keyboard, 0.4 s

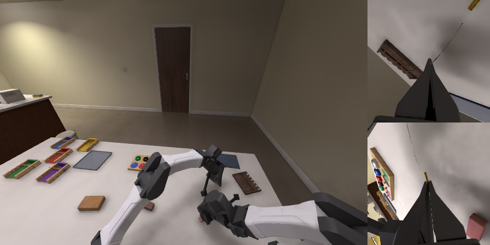R 120 637 364, -42 65 64, 38 76 -53, 3. L 202 634 429, 63 78 6, -58 42 70, 0. Camera 672, 0 48 88, 100 0 0

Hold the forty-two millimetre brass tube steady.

R> r2 w2 i1 x2
